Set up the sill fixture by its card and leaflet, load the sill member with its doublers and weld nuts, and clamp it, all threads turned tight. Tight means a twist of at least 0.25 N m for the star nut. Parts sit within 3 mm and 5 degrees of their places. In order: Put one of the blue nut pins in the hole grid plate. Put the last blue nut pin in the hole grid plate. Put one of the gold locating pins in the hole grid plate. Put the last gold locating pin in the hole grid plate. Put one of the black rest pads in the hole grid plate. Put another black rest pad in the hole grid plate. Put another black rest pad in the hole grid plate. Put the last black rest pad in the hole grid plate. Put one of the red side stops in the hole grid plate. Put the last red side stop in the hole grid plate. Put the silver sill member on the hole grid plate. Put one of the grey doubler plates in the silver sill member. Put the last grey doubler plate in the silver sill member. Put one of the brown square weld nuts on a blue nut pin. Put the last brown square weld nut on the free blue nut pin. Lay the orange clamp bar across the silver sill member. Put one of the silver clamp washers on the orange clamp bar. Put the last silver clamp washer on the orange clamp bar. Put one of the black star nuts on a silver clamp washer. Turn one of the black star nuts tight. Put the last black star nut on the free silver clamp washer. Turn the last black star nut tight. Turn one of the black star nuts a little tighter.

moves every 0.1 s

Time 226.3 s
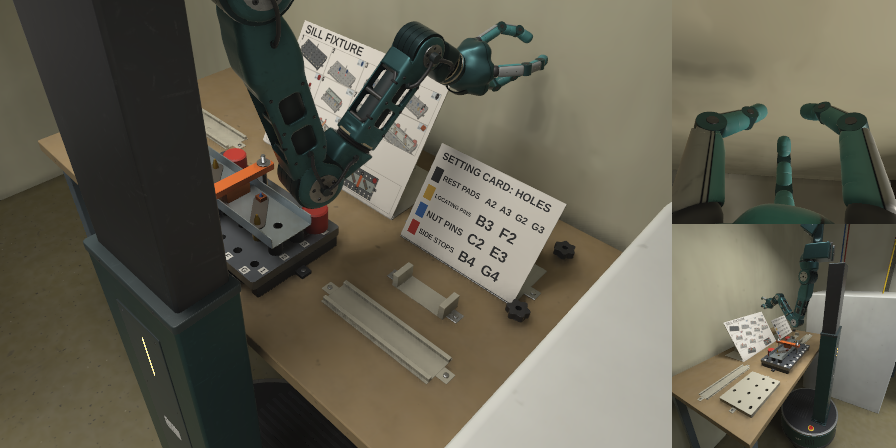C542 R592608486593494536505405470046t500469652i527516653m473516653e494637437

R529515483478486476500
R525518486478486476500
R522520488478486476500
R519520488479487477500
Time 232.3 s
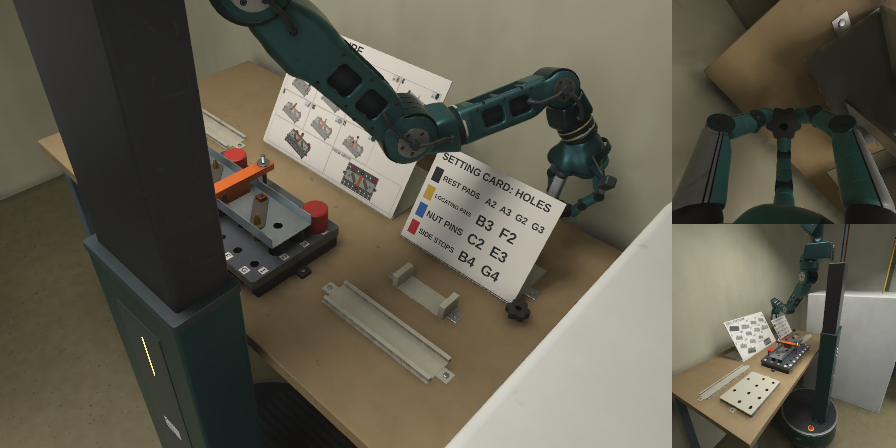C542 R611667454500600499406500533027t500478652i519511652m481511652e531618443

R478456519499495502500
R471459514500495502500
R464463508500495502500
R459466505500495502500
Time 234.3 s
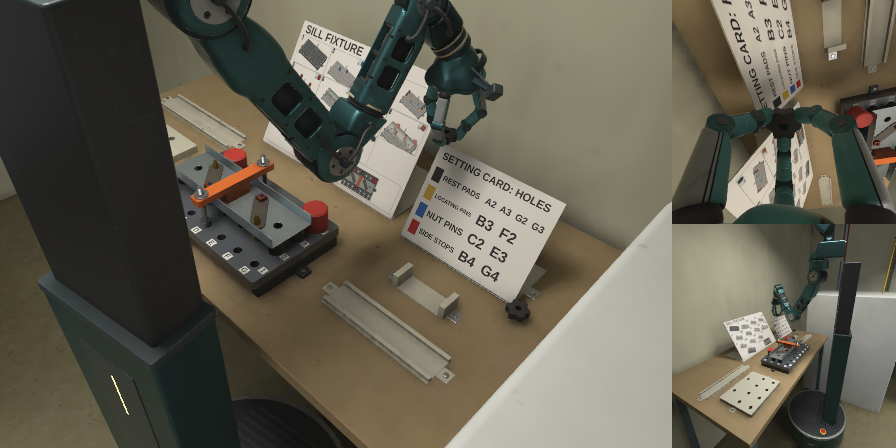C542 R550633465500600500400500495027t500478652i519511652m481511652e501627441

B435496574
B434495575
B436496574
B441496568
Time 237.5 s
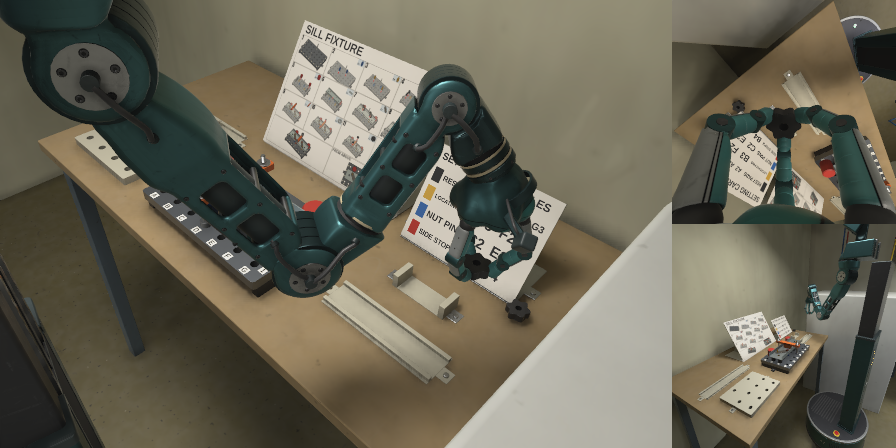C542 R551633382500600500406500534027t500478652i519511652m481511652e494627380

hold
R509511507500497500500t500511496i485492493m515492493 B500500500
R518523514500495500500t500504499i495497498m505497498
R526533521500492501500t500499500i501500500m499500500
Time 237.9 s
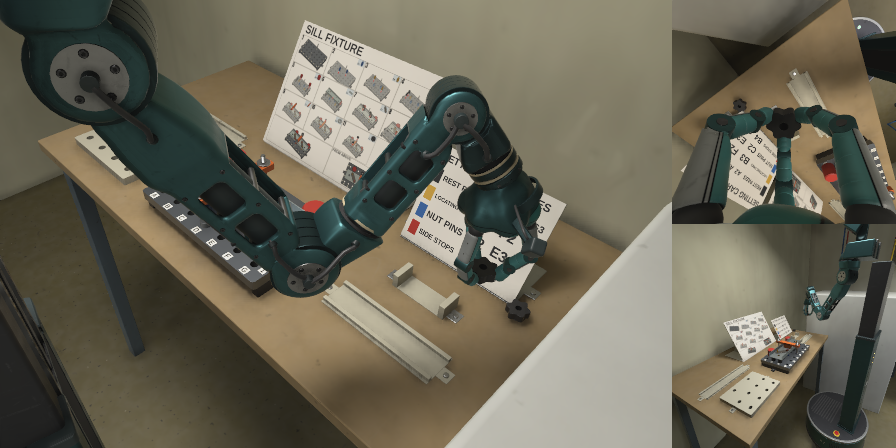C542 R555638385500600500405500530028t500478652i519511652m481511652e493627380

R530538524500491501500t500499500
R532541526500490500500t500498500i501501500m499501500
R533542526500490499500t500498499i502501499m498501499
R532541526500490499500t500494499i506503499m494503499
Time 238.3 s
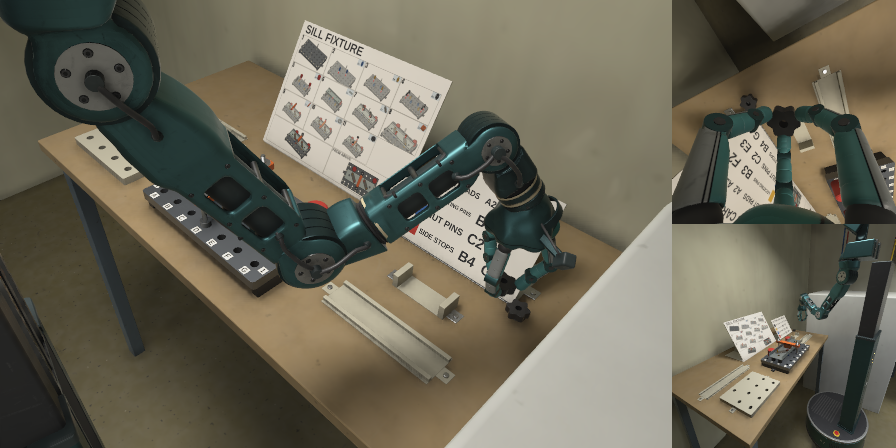C542 R569656396498600499401498516033t500475652i521512652m479512652e495626383

R531542526500490499500t500493500i507504500m493504500
R531543526501490498500t500495501m495503501
R529542525501490498500
R523537519501491498500i501500500
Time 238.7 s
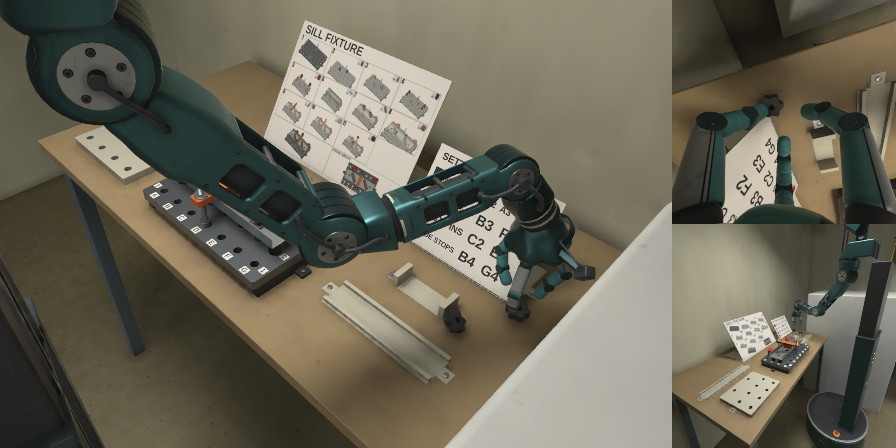C542 R581673407498600499400498502046t500469652i527516653m473516653e501620387

R515531513501493498500
R507518506
R502507502
hold
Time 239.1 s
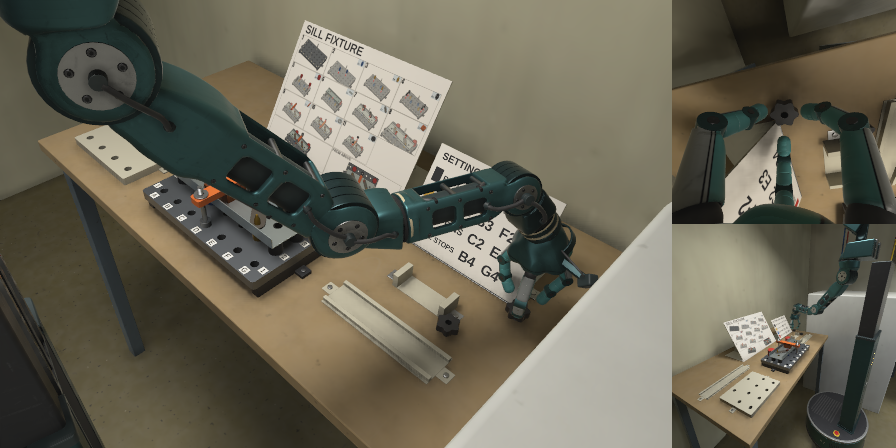C542 R584680409500600500400500497046t500469653i527516652m473516653e504617388

hold
R494500498500507500500
R487499496500516501500
R480498494501524501500
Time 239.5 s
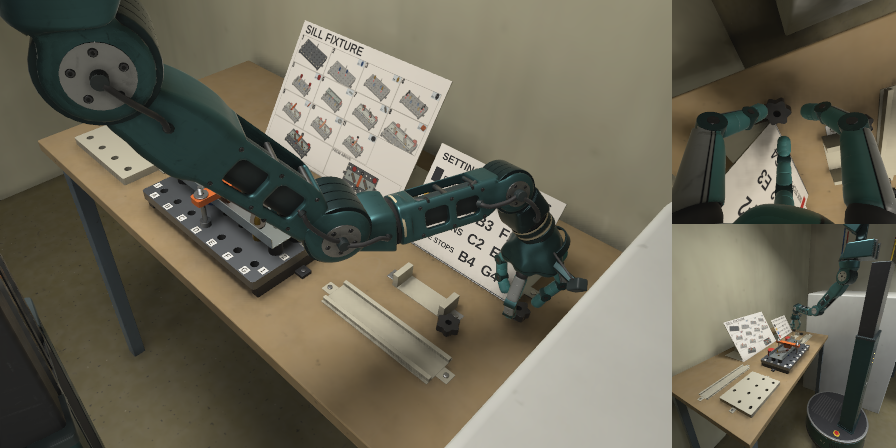C542 R581679408499600500401499512046t500469653i527516652m473516653e502619388

R477497493501528501500
R474498492500531501500
R474499492499531501500
R475499492499532501500
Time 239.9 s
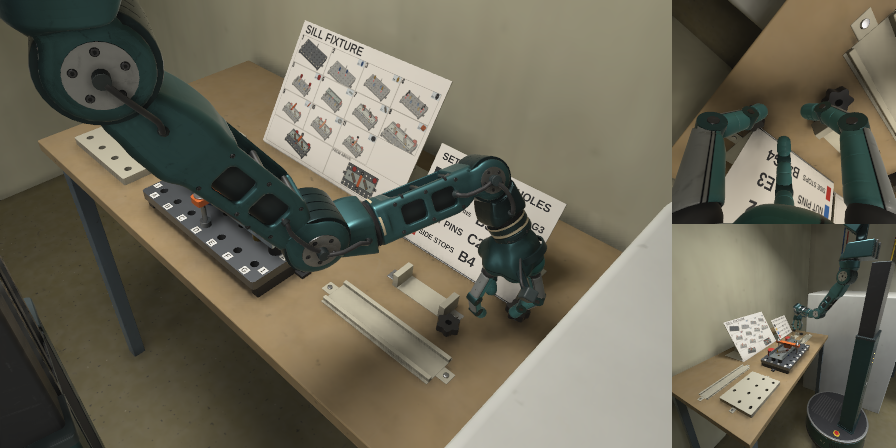C542 R572678405499600502413498549046t500469653i527516652m473516653e495624388

R475499492499531501500
R474499492500531500500
R473500492499531500500
R473501493499531500500
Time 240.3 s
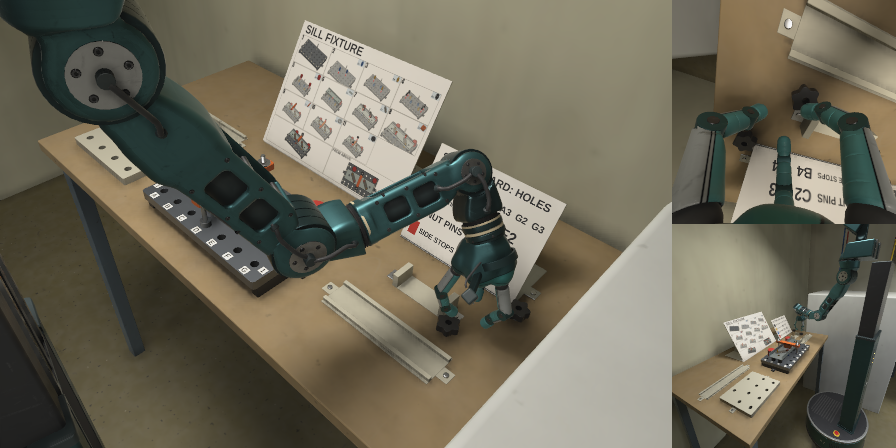C542 R559678401500600501447499585046t500469653i527516652m473516653e491627388

R474503495499530500500
R478506496499525501500
R484506497499518501500
R491504498499510501500
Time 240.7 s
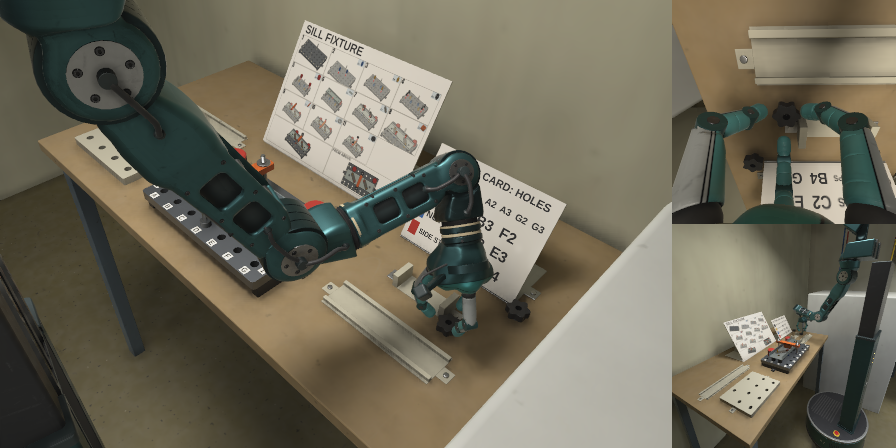C542 R552679400501600500476500597046t500469653i527516652m473516653e488628388

hold
hold
hold
R507498502501492500500
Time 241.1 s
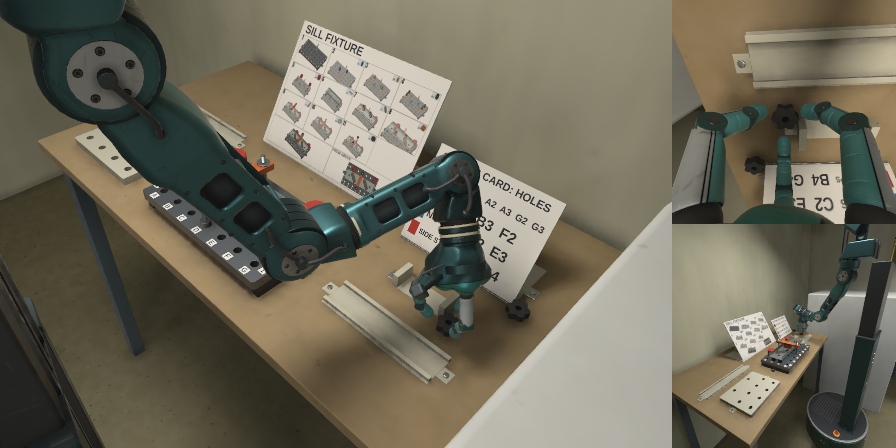C542 R551680400500600500478500598046t500469653i527516652m473516653e488628388

R514495503501484501500
R521494504501476501500
R524496505501471501500
R525499506501469500500
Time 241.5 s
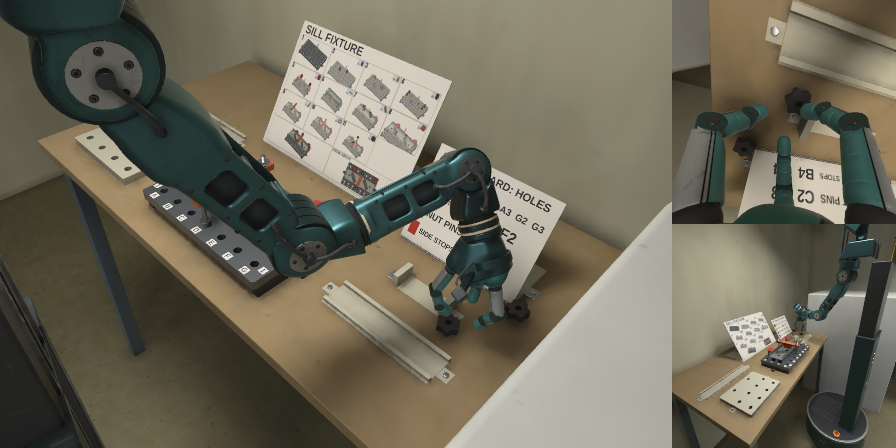C542 R560678401498600501445498583046t500469653i527516652m473516653e491627389

R525500507501469500500
R525502508500469500500
R525502508500468499500
R526502508501468499500
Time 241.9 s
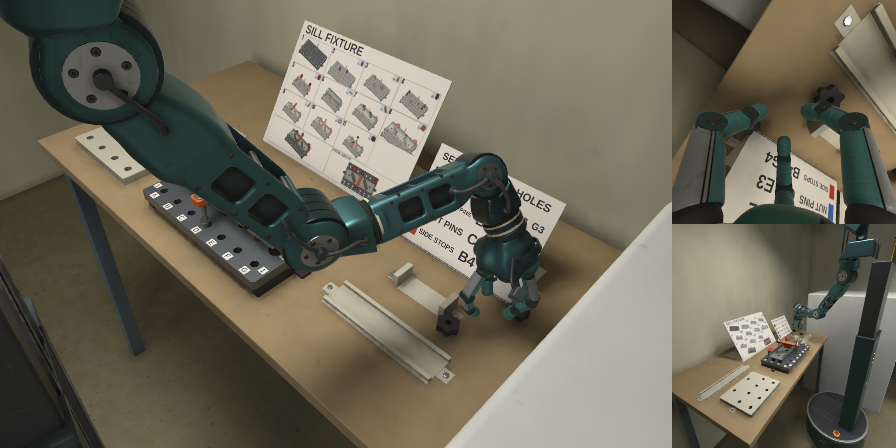C542 R570678405498600501414498550046t500469653i527516652m473516653e495624389

R525503508501469499500
R525503508500469498500
R523504508500470498500
R519503507500475498500
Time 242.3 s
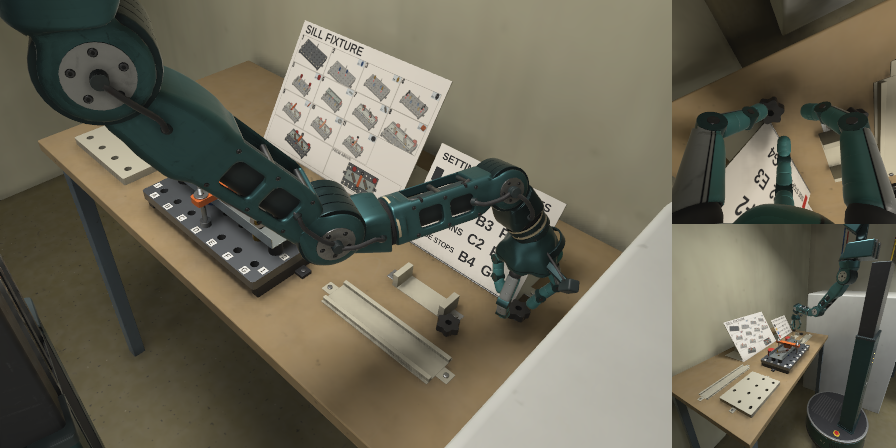C542 R580679408499600500400499509046t500469653i527516652m473516653e500620388

R514503505501481499500
R507502502501490499500
hold
hold
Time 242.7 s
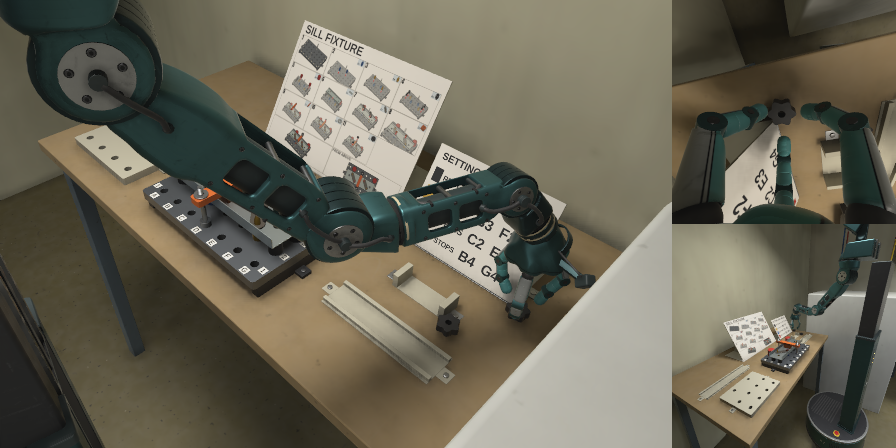C542 R583680409500600500400500496046t500469653i527516652m473516653e503619388

R500500501500500500500
hold
R497500499500504500500
R490500497500512501500
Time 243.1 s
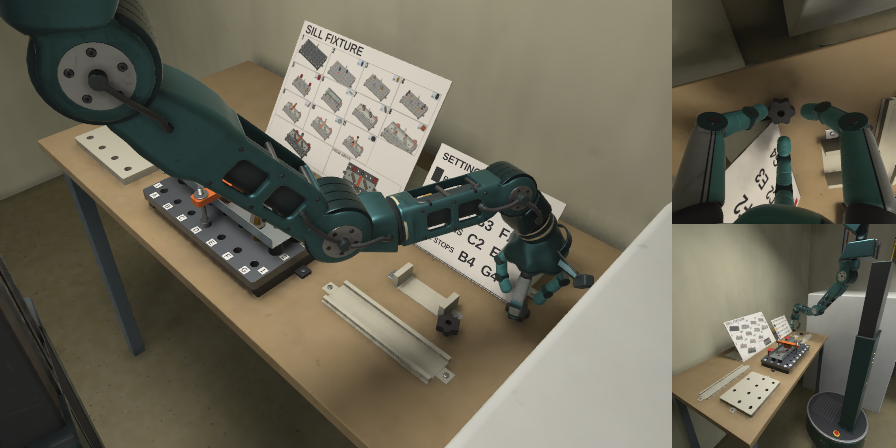C542 R582680409500600500400500500046t500469653i527516652m473516653e502619388

R484499495500520501500
R479498493500526501500
R476498492500530501500
R475498492500531501500
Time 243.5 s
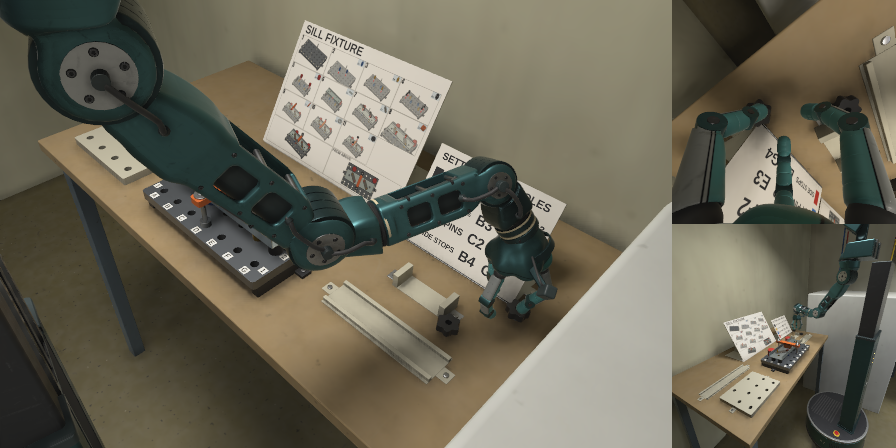C542 R573678406499600501407499538046t500469653i527516652m473516653e497623388

R476498492500532501500
R475498492500532501500
R475499492499532501500
R474499492499532500500
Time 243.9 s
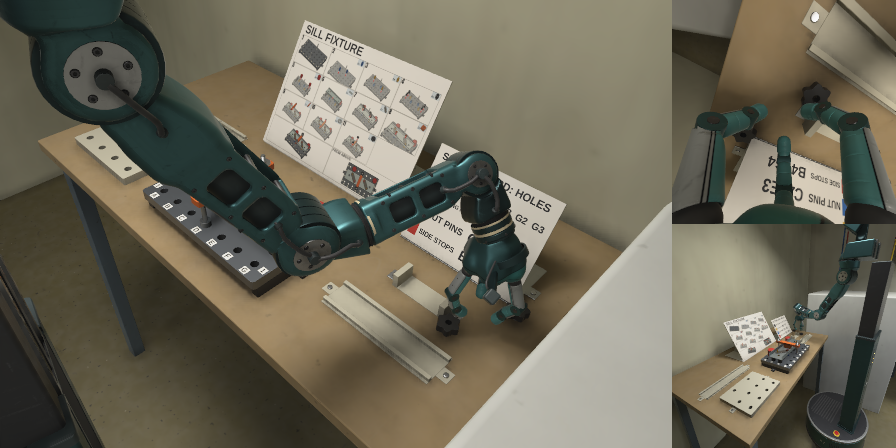C542 R563678402499600502434498575046t500469653i527516652m473516653e492626388

R474501493499531500500
R474503494499531500500
R478504495499528501500
R481506497499522501500
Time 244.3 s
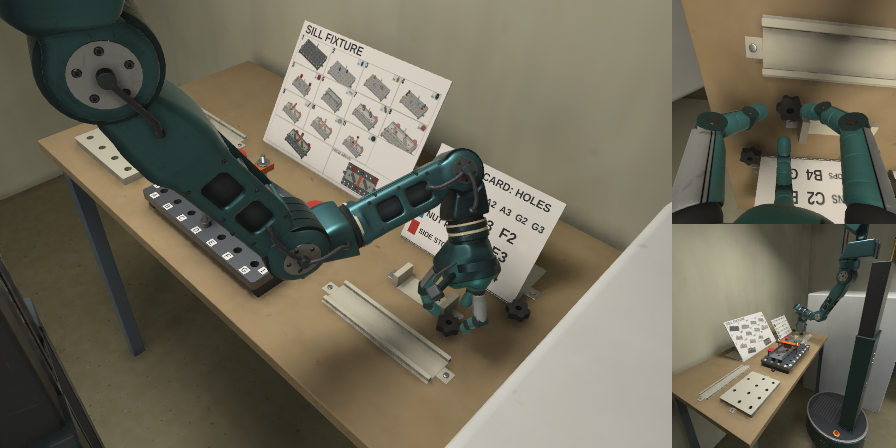C542 R553679400500600501471499596046t500469653i527516652m473516653e489628388

R487506498499514501500
R494503499499506500500
hold
hold
hold
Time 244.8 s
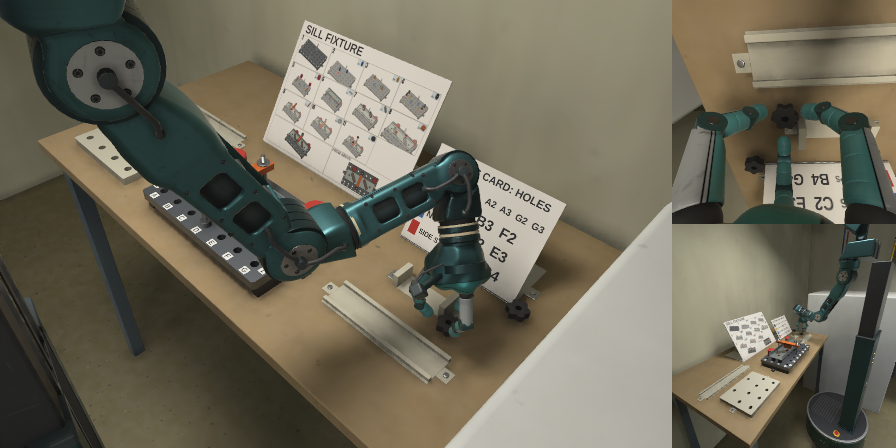C542 R551680400500600500479500598046t500469653i527516652m473516653e488628388

R503505504500499501500
R506510507500498501500
R505514505500498500500
R502515502
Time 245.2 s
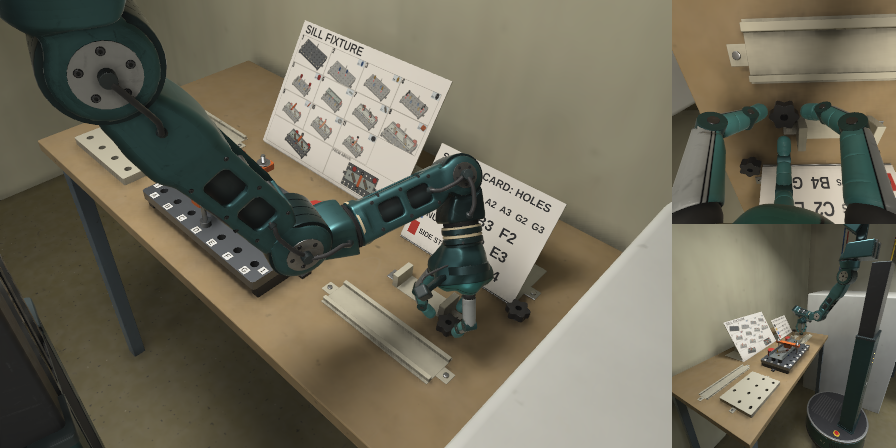C542 R552683401500600500477500597046t500469653i527516652m473516653e489627390

R500513500
R500510500
hold
R500502500
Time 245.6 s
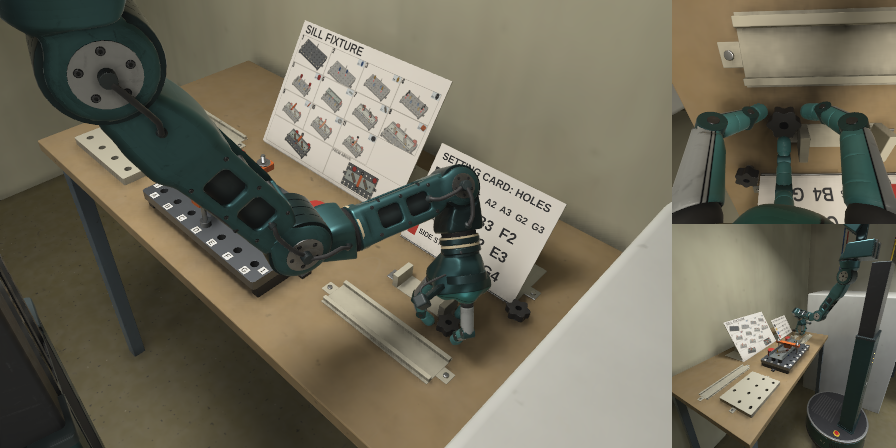C542 R552687402500600500477500597046t500469653i527516652m473516653e489627390

hold
Rt500505500i496498500m505497500
hold
Rt500505500i496498500m505497499
Rt500505500i496498500m506497499
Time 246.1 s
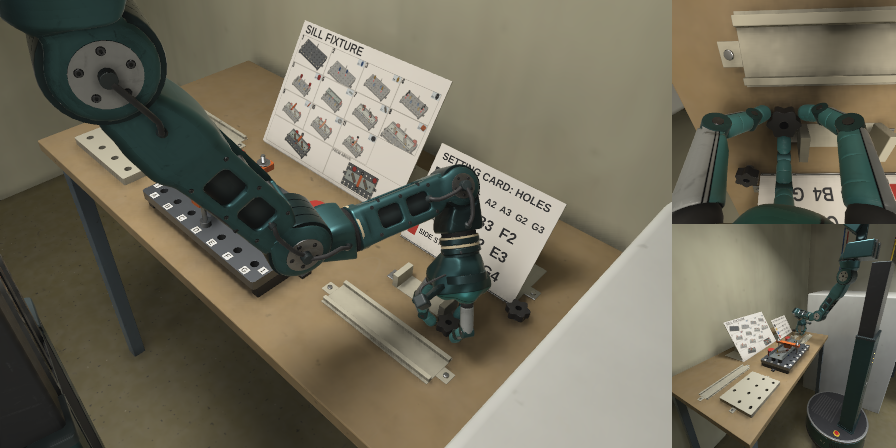C542 R552687402500600500477500597037t500474652i524514652m477513653e489627390

Rt500505500i496498500m505497500
Rt500505500i496498500
Rt500501500i496498500m499500500
Rt500504499i496498499m505497498
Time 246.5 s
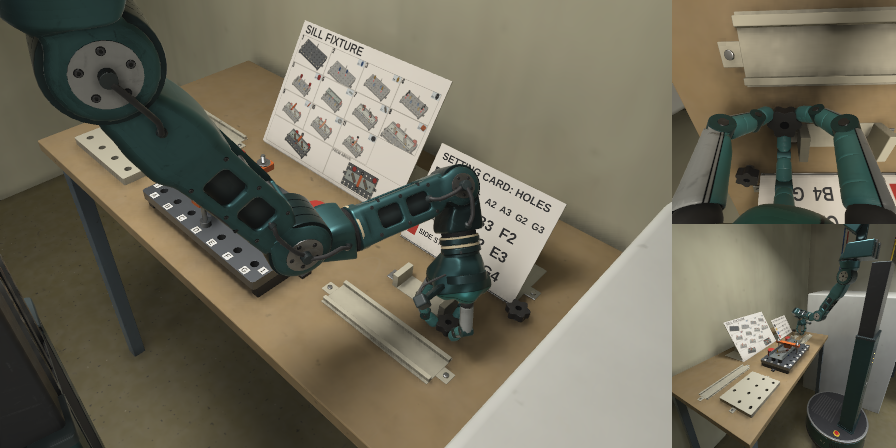C542 R552687402500600500477500597031t500477653i521512653m480512653e489627390

Rt500509496i489494495m512493494
Rt500512495i487492493m515491493
hold
Rt500511495m514492493
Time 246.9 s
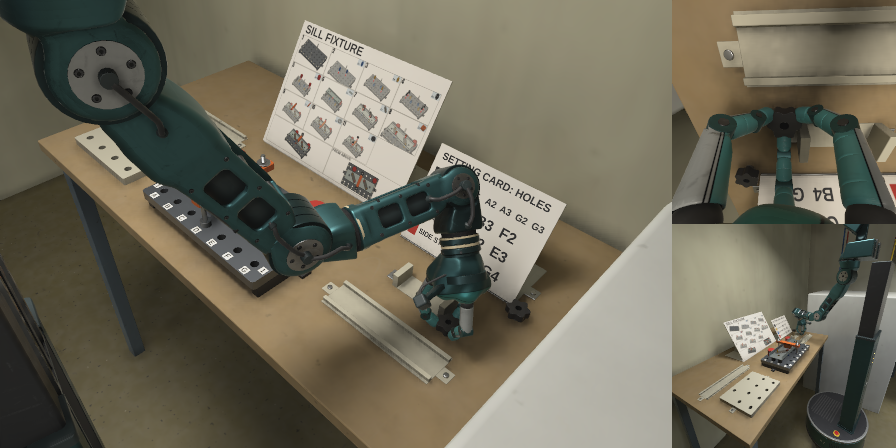C542 R552687402500600500477500597028t500478652i520511652m481511652e489627390

Ri487493494
Ri487492493m515491492
Rt500512495i486492493
R500498500
R500491500i485492493m516491492e500491499
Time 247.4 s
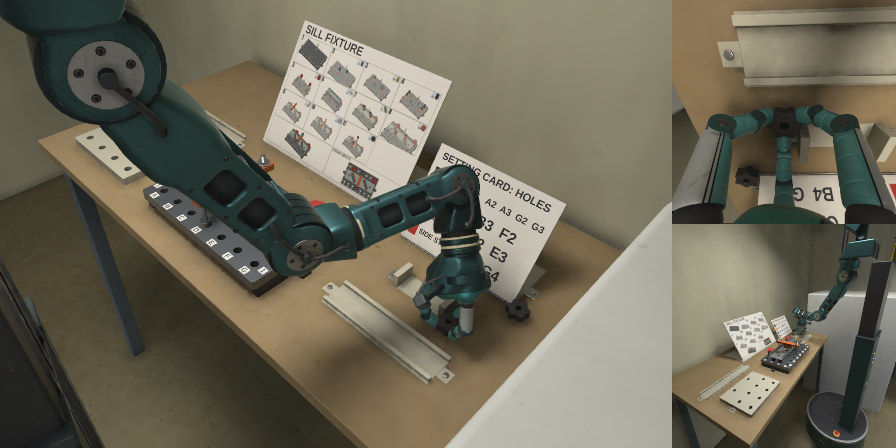C542 R552687402500600500477500597027t500478652i520511652m482511652e489627390

R500483500t500513494e500482499
R500478500i485491492m516490491e500477500
R499480500i484491492m517490491e500478499
R500486500e500484499
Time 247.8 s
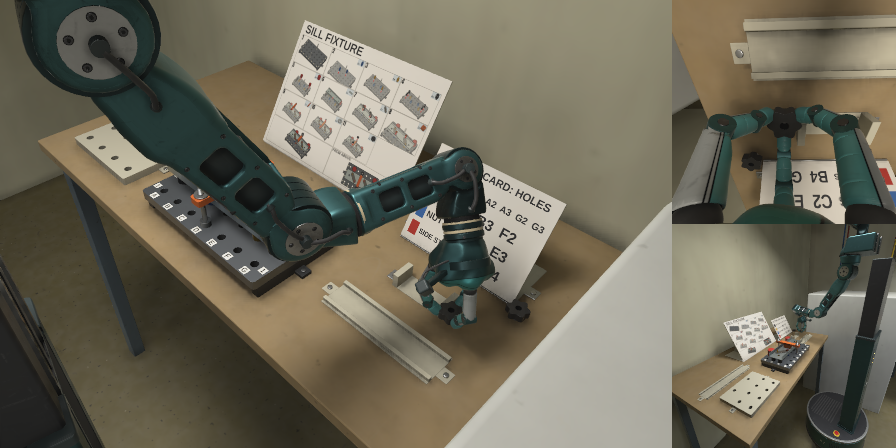C542 R552679402500600500477500597027t500479652i520511652m482511652e489619390

Rt500514493i483491491m518489490e500493499
R500499500
R500500500i483490491m518489490
Rt500515494i482490491m519489490
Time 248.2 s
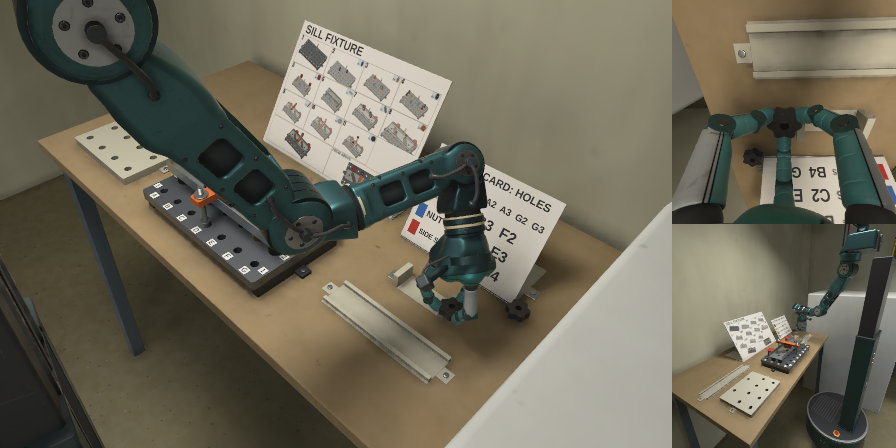C542 R552677402500600500477500597027t500479652i519511652m482511652e489617390

hold
R497497502500497500500
R491490510500489500500
R482484520500481501500
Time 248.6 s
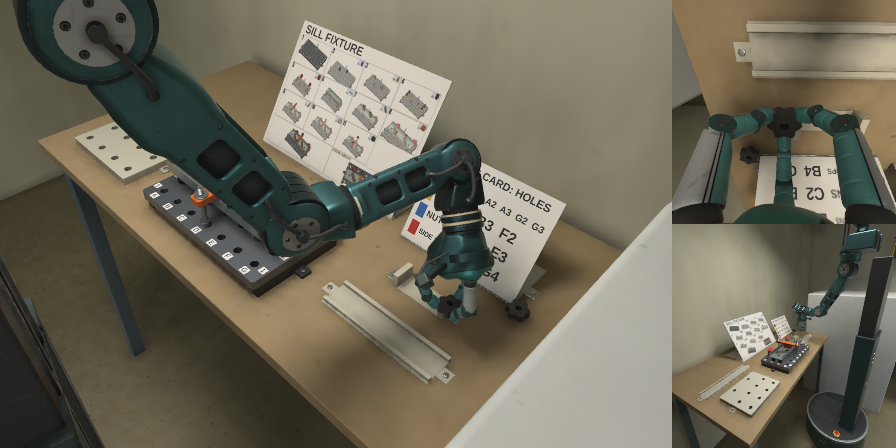C542 R551675403500600500471500596027t500479652i519511652m482511652e487619390

R471483531500474501500
R463485537500471501500
R460487540500470501500
R460488541500470501500
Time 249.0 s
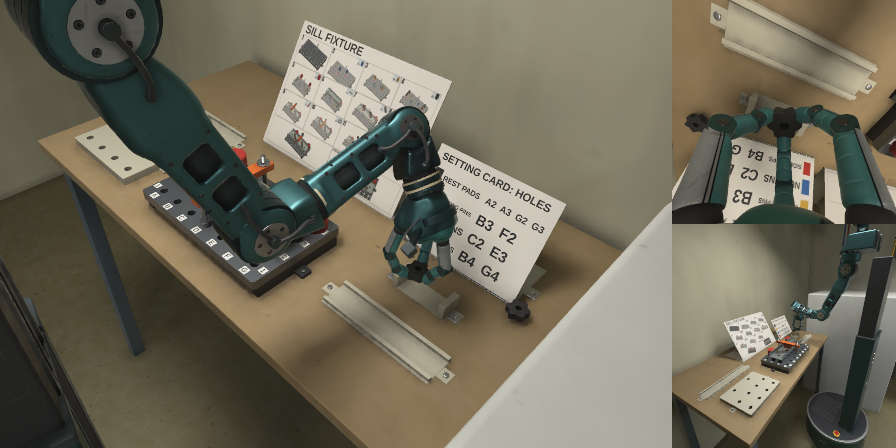C542 R537669418499600499436500577027t500479652i519511652m482511652e476623391

R461489540500470501500
R461489539500470502500
R461488540501470502500
R460488540501470501500
